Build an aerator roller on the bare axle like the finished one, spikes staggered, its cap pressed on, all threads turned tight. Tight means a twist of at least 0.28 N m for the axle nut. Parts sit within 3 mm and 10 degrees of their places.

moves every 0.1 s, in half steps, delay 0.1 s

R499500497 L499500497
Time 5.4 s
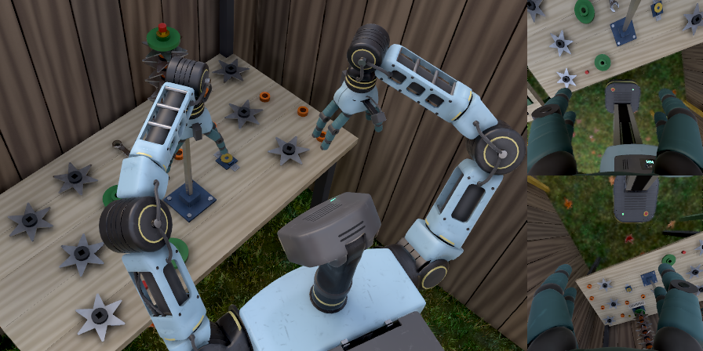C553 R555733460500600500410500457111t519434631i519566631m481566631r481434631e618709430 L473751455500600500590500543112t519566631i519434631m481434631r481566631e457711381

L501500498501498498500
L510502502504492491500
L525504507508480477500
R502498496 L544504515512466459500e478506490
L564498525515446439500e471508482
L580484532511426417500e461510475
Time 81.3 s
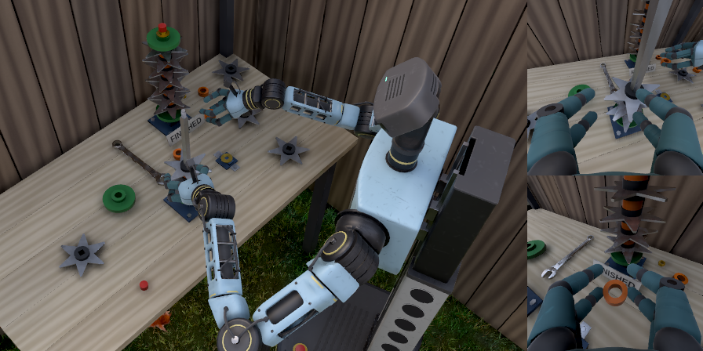C553 R474826560415550515518500598030t519477631i519524631m481524631r481476631e594819546 L460808479456550574586499551054t519535631i519465631m481466631r481534631e504794365

R502386409500478500500 L379520434499474502500
R502386409500478500500 L378526435499474502500
R502386409500478500500e445472510 L380536436500474500500
R502386409499480502500e437466508 L381546437500474500500
R502386409499480502500e430462503 L385556439500476500500
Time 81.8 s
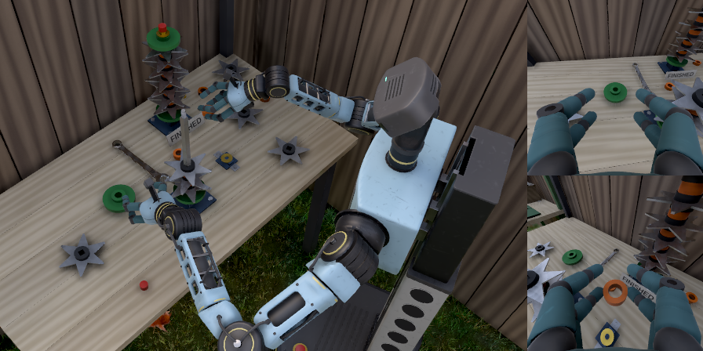C553 R474802541414550503503499600030t519477631i519524631m481524631r481476631e586815548 L435812465443550565575500566054t519535631i519465631m481465631r481535631e505791363

R503386411500480500500 L389562440499476502500
R503386411498478499500 L392568442499476502500
R503384411500478500500 L395574446499476502500
R504386409500478500500m500497500 L403576453499480502500
R503386411500480500500 L414576463499482502500
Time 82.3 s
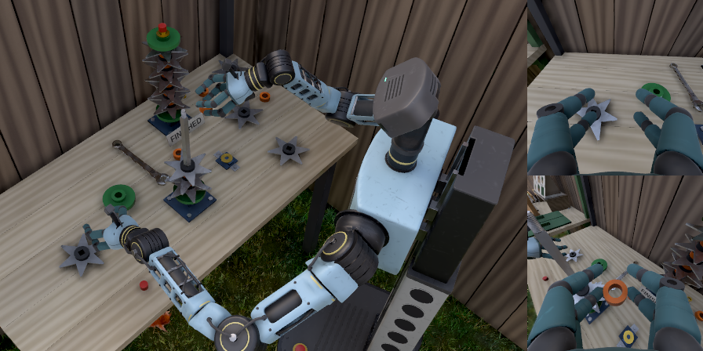C553 R474779522414550491489500599030t519477631i519524631m481524631r481476631e571806547 L411825452433550555564499577054t519535631i519465631m481465631r481535631e503795368

R504390414499480502500 L436566477
R504396418499482502500 L458552492497492501500
R506416434499484502500m500498499 L480532500
R504440453500488500500
R503466475 L501504503500498500500
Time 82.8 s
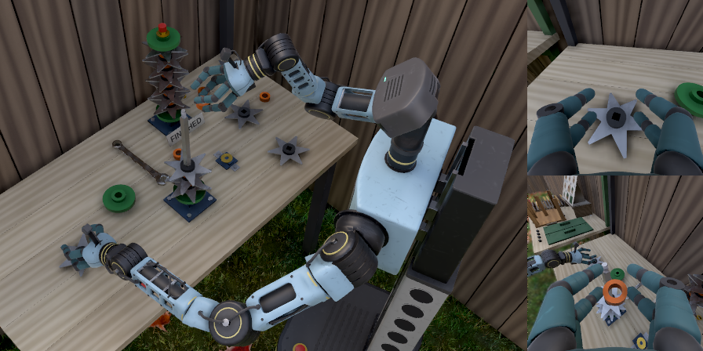C553 R474756504416550479475500597030t519477631i519524631m481523631r481476631e554791541 L397838447429550549557500582054t519535631i519465631m481465631r481535631e500798378

hold
hold
R504496502
hold
Rr500503499
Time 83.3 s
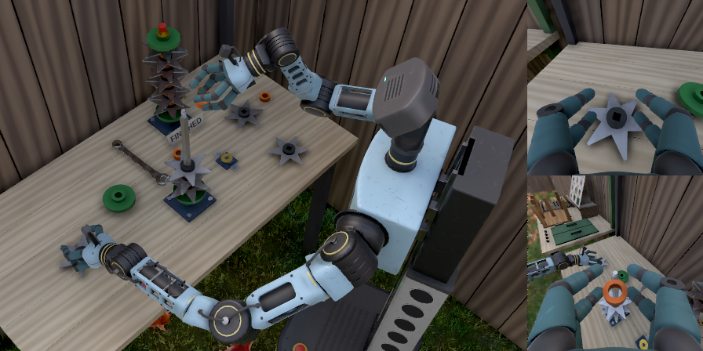C553 R474753501417550477473500596030t519477631i519524631m481523631r481476631e553789540 L397838447429550549557500582054t519535631i519465631m481465631r481535631e500798379

hold
Rm500498499
L502496501
Rr500502500
hold
hold
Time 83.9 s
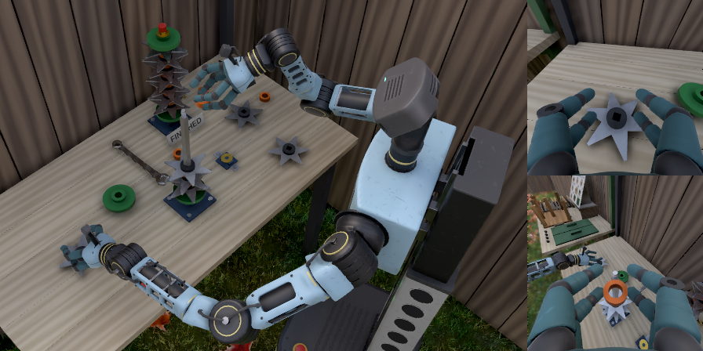C553 R474753501417550477473500596030t519477631i519524631m481524631r481477631e553789540 L397838447429550549557500582054t519535631i519465631m481465631r481535631e500798379

hold
R491500496 L499508506
R475500493 L495520511
R453502487 L491536516
R439504483m500497500 L490544517e489502543
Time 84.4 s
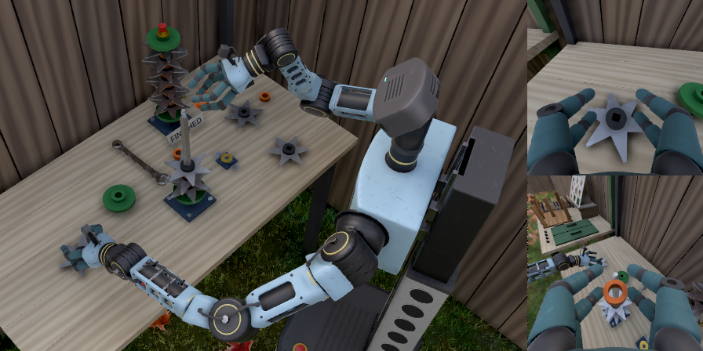C553 R473753501417550477473500596030t519477631i519524631m481524631r481476631e552789540 L396840448429550549557500582054t519535631i519465631m481465631r481535631e499798380

R448512485 L492544512
R464518488 L497534507t500494500i500506500m500506500r500494500
R483528494 L501520503t500488500i500512500m500512500r500488500
R495534498 L504510502t500488500i500512500m500512500r500488500
R502538501 Lt500497499i500506499m500506499r500494499
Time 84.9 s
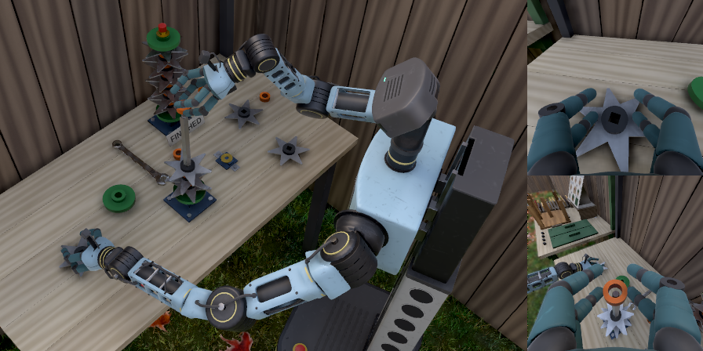C553 R463756498417551477473500596030t519477631i519524631m481523631r481476631e549788536 L394848450429550549557500582045t519530631i519469631m481469631r481531631e498799387

R504540502r500503499 Lt500491497i500516495m500516495r500484495
R504548502e520530509 Lt500485494i500525489m500527489r500473489
R502560501m500498500 Lt500480493i500530486m500533486r500467486
R502582501 Lt500487495i500520490
R502604501 Lt500511505i500482508m500503501r500497501
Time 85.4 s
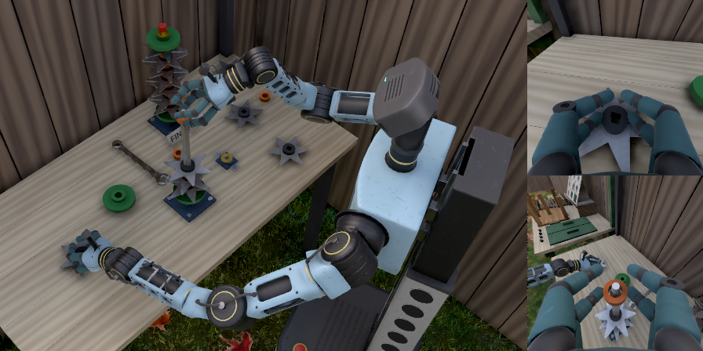C553 R463767498417550477473500596030t519477631i519524631m481524631r481477631e554796537 L394848450429550549557500582000t519510625i519498622m481476630r481525630e498799387

R502622501 Lr500496501
R504630502m500497499
R504632502 Lm500505501r500494500
R503628499r500502500e559556501 Lm500506500r500493500
R503610499 Lm500507499r500492499
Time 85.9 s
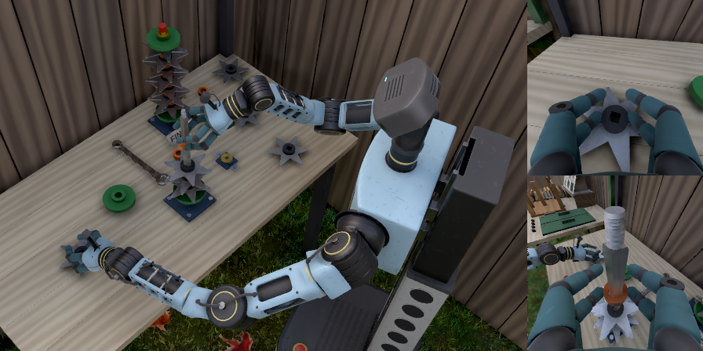C553 R463792498417550477473500596030t519477631i519524631m481524631r481477631e566810537 L394848450429550549557500582027t519522631i519479631m481474632r481526632e498799387

R503588499t500494500i500506500m500503499r500496500 Lm500508499
R504562502t500490500i500510500m500509500r500490500 Lm500508498r500491498
R502544501i500509500m500510499r500489499 Lm500509498r500490497
Rm500507500r500493500
R502512501 Lm500510497r500489496
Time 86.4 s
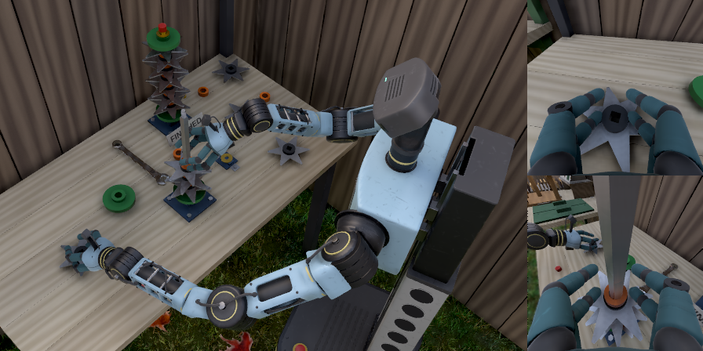C553 R463808498417550477473500596047t519468631i519532631m481531631r481468631e572815537 L394848450429550549557500582028t519522631i519478631m481474632r481526632e498799387

Lm500511497
Lr500488496
Lm500512496r500487496
Lr500486496
Lm500513496r500485496
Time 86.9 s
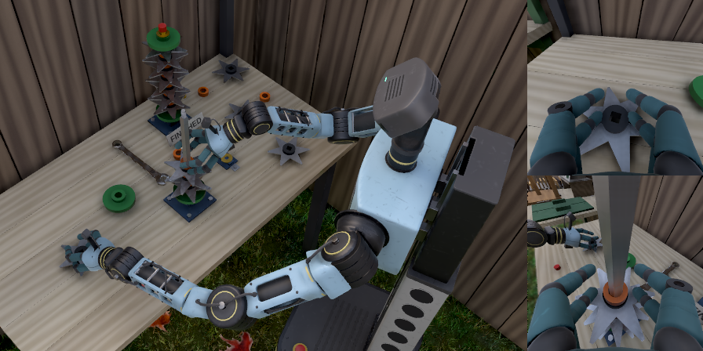C553 R463809498417550477473500596050t519467631i519533631m481533631r481467631e572815537 L394848450429550549557500582028t519522631i519478631m481475632r481526631e498799387

R510496502 L504492500
R522492505 L504478500r500484496
R547488513 L506454501500502500500m500514496
R574480521 L509428504500504500500m500515496r500483496
R590478530499504502500 L521408507499512502500r500482495
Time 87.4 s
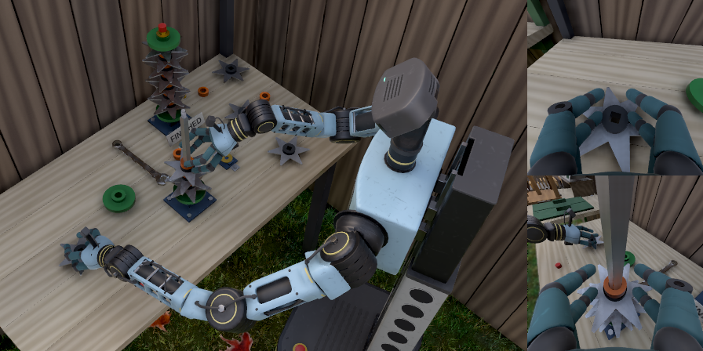C553 R467808499417550477473500596050t519467631i519533631m481533631r481467631e574816538 L394844450429550549557500582028t519522631i519478631m481475631r481525631e498799386

R589484541500512500500e568510533 L533398515499522502500m500516496
R577496553500524500500e565510525 L547394522500532500500r500481495
R560508565500536500500 L560394527500540500500m500517495
R547518574500544500500 L568394529502546501500m500518495r500481494
R539522579500548500500 L571394532502550501500m500519495r500481494
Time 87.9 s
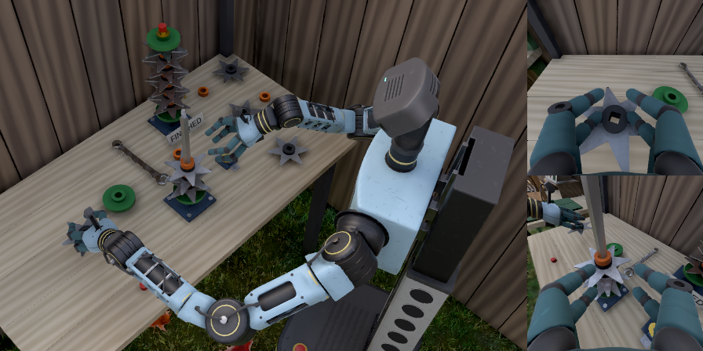C553 R483807511414550492490500600050t519467631i519533631m481533631r481467631e590820544 L404822455441550563573500568028t519522631i519478631m481474632r481525632e498791374

R533526581500550500500 L573394533502550501500r500480494
R531526580500552500500 L573394533500550500500m500520494
R531526580500552500500e525516483 L573394533500550500500m500521494r500479493e490470498
R531524580500554500500e521512483 L573392533500552500500e486468507
R531526582500554500500e516512483 L572392535502552501500m500522493
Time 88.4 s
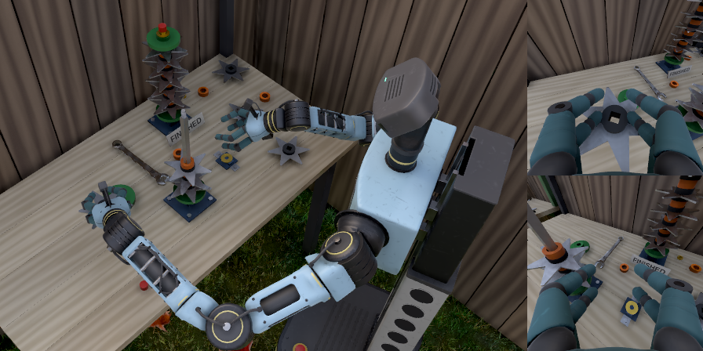C553 R489812527415550519522500598050t519467631i519533631m481533631r481467631e596823541 L417804461463551578590500543028t519522631i519478631m481474632r481525632e498787371

R531526582500554500500e511512481 L572392535503552499500r500478492
R531526580502552501500e506512481 L572394535503550499500m500523492
R531526580503552499500e502510481 L571394532500550500500r500477492
R531526580500552500500e498510481 L573394533500550500500m500524492
R531526582500554500500e493508481 L571394532500550500500r500477491
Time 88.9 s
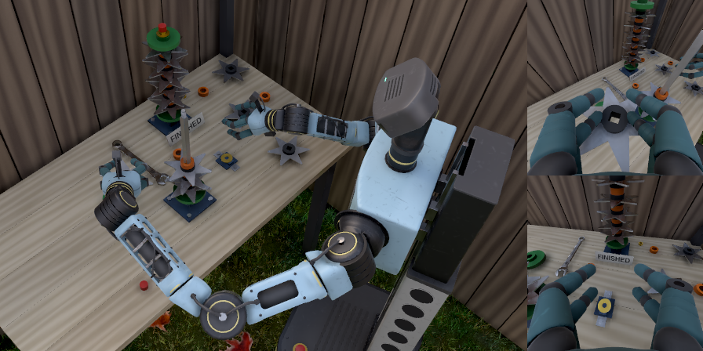C553 R495818544428550548555500583050t519467631i519533631m481533631r481467631e600825538 L432782468492550586600500509028t519522631i519478631m481475632r481524632e494780375

R531526582500554500500e489506482 L572392535502550501500m500525491r500476491
R531526582502554501500e485504484 L572392535502550501500
R530526580500552500500 L573396533500550500500m500526491
R530526580500552500500 L569400532501548498500m500527490r500475490
R530526580500552500500 L560414527500540500500
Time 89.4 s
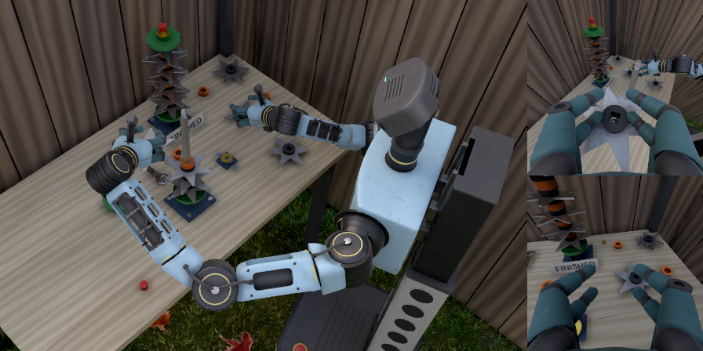C553 R501823561450550570582501558050t519467631i519533631m481533631r481467631e598826535 L447761475522550584597500475028t519522631i519478631m481475632r481524632e489771387

R531526580501552498500 L545434521500530500500
R530526580503552499500 L531458514500520500500m500528489r500474490
R529524581502552501500
R530526580500552500500e455498479 L508490502m500529488r500473489
R529526581500552500500e446498469
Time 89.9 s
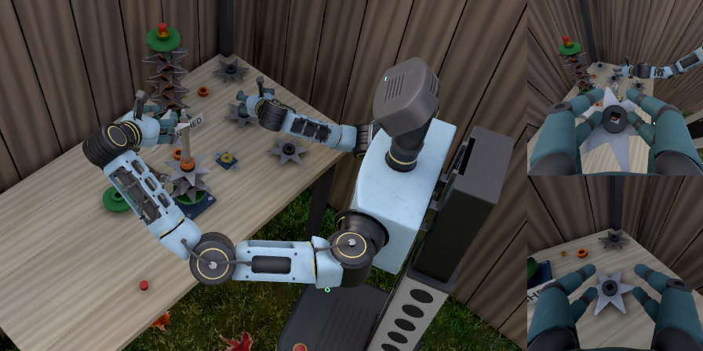C553 R507829578478550584597500525050t519467631i519533631m481533631r481467631e593826532 L454751478537550578591500458028t519522631i519478631m481475632r481524632e487763397

R530526580500552500500e442494469 Lm500530488
R530526578500552500500e440484486 Lr500472489
R529530577500550500500 Lm500531487r500472488
R527536576500546500500
R525540566500536500500 Lr500471488
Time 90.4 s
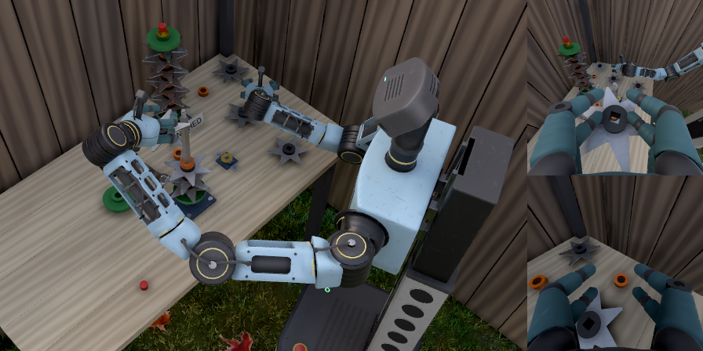C553 R514835596512550586599500486050t519467631i519533631m481533631r481467631e580823529 L454751478537550578591500458028t519522631i519478631m481475632r481524632e487763397

R519540550500524500500 Lm500532486
R513532530 Lr500470487
R509518515
R504508506 Lm500533486
Lm500533485r500469486
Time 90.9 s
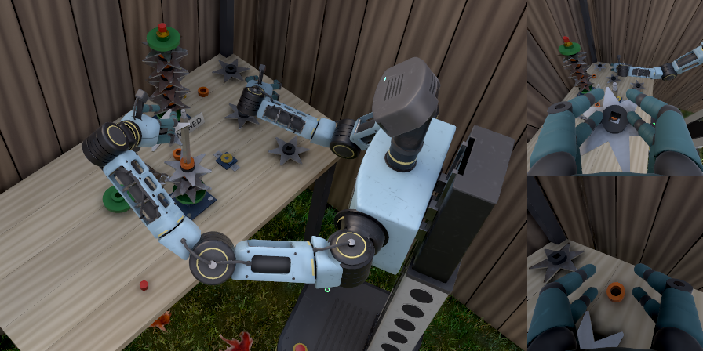C553 R517841603522550584597500475050t519467631i519533631m481533631r481467631e577821531 L454751478537550578591500458028t519522631i519478631m481475632r481524632e487763397

Lm500534485
hold
R503500499 L505498502r500468485
R505510504 L510498511m500535484
R508522512 L515498525
R510536518 L525498547500502500500r500467485
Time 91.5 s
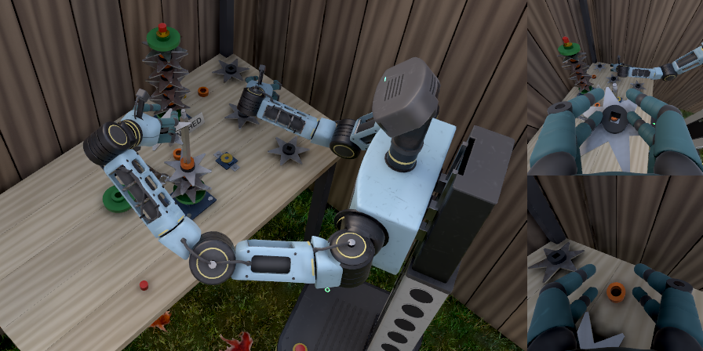C553 R517842604521550584597500475050t519467631i519533631m481533631r481467631e577821531 L455751479537550578591500458028t519522631i519478631m481475632r481524632e487763397

R511544520 L534498566m500536483
R509544515 L540498580r500467484
R505536509t500505500i500495500m500495500r500505500e490500489 L541498583500502500500m500537483r500466484
R504522502e489500486 L538500575502502501500m500537482
Rt500505500i500495500r500505500e491500487 L532506561r500466483
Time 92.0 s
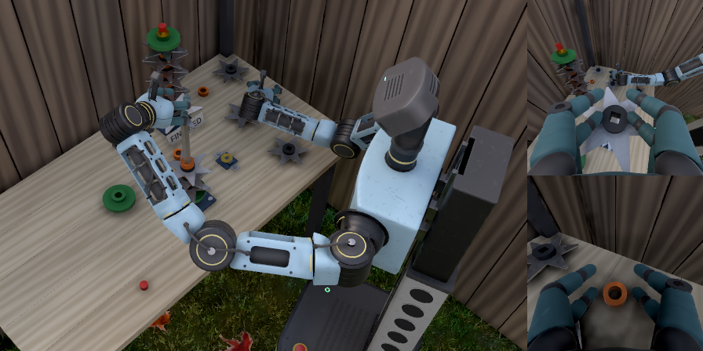C553 R518851607522550584597500475044t519470631i519530631m481530631r481469631e577821530 L462751495538550578590500456028t519522631i519478631m481475632r481524632e488763406

Rt500505500i500495500m500495500r500505500 L522516539m500538482r500465483
Rt500505500i500495500m500495500r500505500 L513528519m500538481
Rt500501500i500498500m500498500r500502500 L506534505
Rt500506498i500490498m500491498r500510498 L503538499m500539481
Rt500501500i500499500m500499500r500501500 L502542496r500464482e498522490
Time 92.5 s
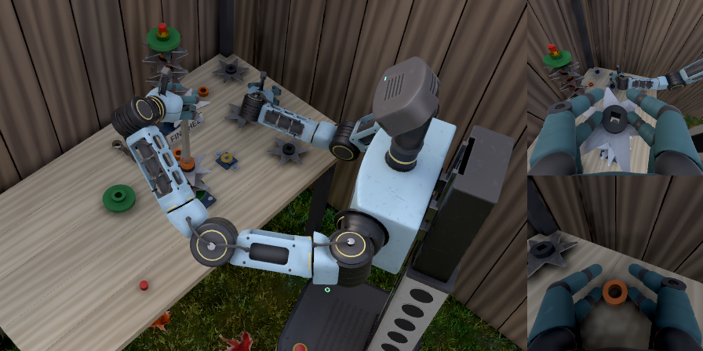C553 R518851607521550584597500475034t519475631i519525631m481525631r481474631e576821529 L464755500538550578590500456028t519522631i519478631m481475631r481524632e488765408

Rt500507499i500491498m500491498r500510498 L503548497m500539480e498520486
Rt500499501i500502501m500499501r500501500 L503566497e500536485
L503588497e502546481
Ri500504501r500501500 L503612499
Rm500498500 L503626499r500463481
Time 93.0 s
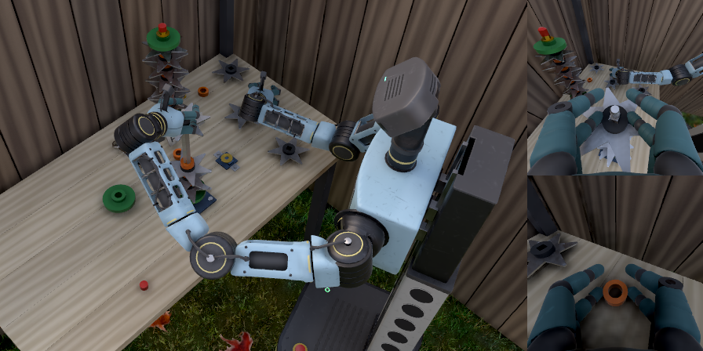C553 R518851607521550584597500475028t519478631i519522631m481525632r481475631e576822529 L464769500538550578590500456028t519522631i519478631m481476631r481524632e488772404

R502500501r500502500 L503632499
Rm500497499 L503628499t500506500i500494500m500534483r500468484
L503610499t500513500i500487500m500527487r500475488
Rm500497499r500503499 L503588499m500525488r500477489
Rm500497499 L504564500m500523489r500478490
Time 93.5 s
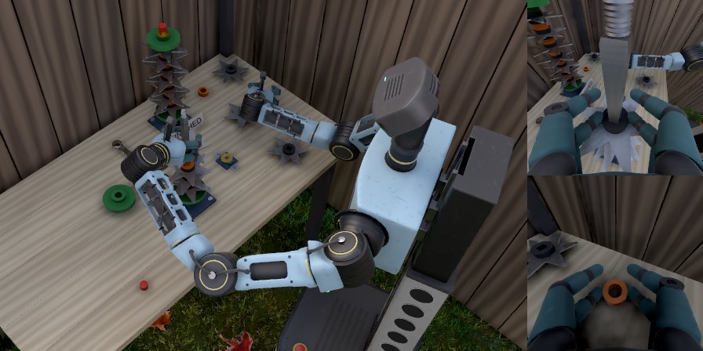C553 R518851607521550584597500475030t519477631i519523631m481524631r481475632e576821529 L464795500538550578590500456043t519530631i519471632m481476631r481526631e491785400

L505544498m500521490r500479490
Rr500504499 L503524497m500519492r500481492
Rm500497499 Lm500517493r500483493
Rm500496499 Lm500516494r500485495
Lm500514495r500486496
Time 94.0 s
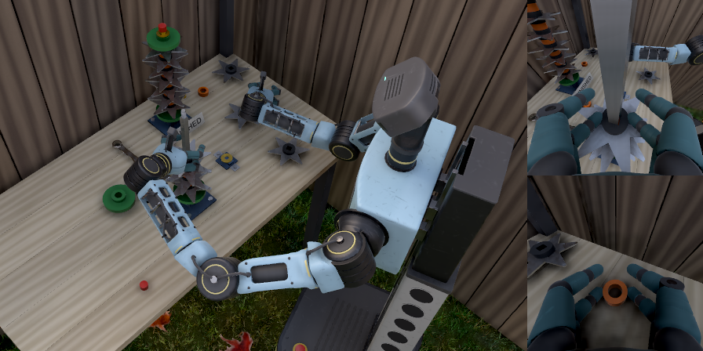C553 R518851607521550584597500475030t519477631i519524631m481524631r481475631e576821529 L464802500538550578590500456053t519535631i519465631m481475629r481525629e492790400

Lm500513496r500488496
Lm500511497r500490497
R503490499r500505500 L500496491m500509498r500492498
R503476499 L492492479m500507498r500493499
R500452496r500505499 L481486456m500506499r500495499
R495428487500494500500m500495500 L468480430m500504499r500497500e493482466
R484412473502486501500 L458476413500496500500m500501500r500500501
